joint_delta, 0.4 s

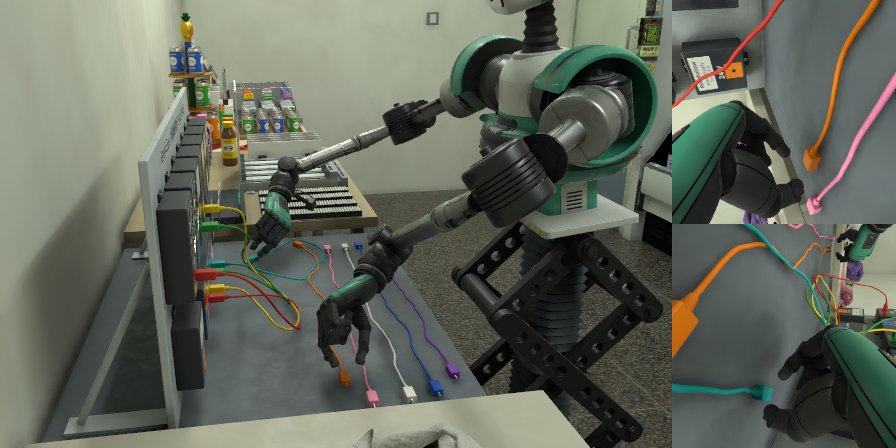R joints 48 55 -57 72 -54 50 38, 580 -268 792, 68 21 -70, -31 95 -1, 16, tips 15 25 124, 15 69 125, 6 43 74, -9 40 66, -21 39 59. L joints 84 42 -119 109 18 -98 68, 466 276 799, 1 78 -62, -100 2 1, 14, tips 15 -26 124, 15 -67 125, 6 -44 74, -10 -40 66, -22 -39 59. Torso joints 257. Base. Camera 626 1168 1336, -15 -93 -32, -99 16 -1

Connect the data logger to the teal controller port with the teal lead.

R594408475317479698431500t500500500i500500500m500500500r500500499l500500499 L500500500500500500500501t500500500i499500500m500500500r500500500l501500500 B500500500
